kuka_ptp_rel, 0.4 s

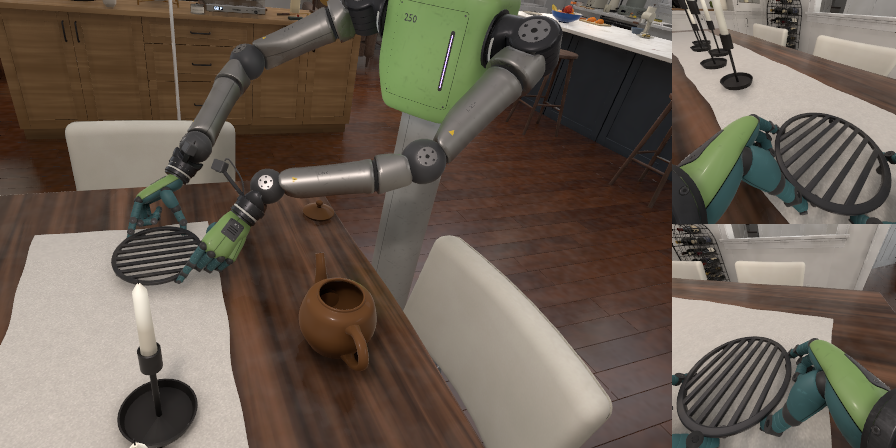R joints 51 42 -77 70 27 -25 105, 695 -258 34, 31 53 -79, 85 -52 -1, 67, tips 17 -9 122, 16 103 125, 6 44 74, -10 40 66, -21 39 60. L joints 48 -9 -64 43 -4 -46 114, 697 -128 34, 31 -52 -79, -85 -53 2, 74, tips 14 15 122, 15 -106 124, 6 -43 74, -10 -40 66, -22 -39 59. Camera 1132 518 640, -69 -48 -54, -62 77 12

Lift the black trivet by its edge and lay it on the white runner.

R: PTP_REL {A1 -1.05, A2 -2.41, A3 -0.19, A4 -5.12, A5 -0.49, A6 3.20, A7 -0.37}
R: GRIP(52.5)
R: SET_index({index_x -0.3, index_y 2.3, index_z -0.7})
L: PTP_REL {A1 2.24, A2 -2.74, A3 -5.87, A4 -8.95, A5 1.78, A6 5.42, A7 5.04}
L: GRIP(57.4)
L: SET_thumb({thumb_x 1.3, thumb_y -2.5, thumb_z 0.4})
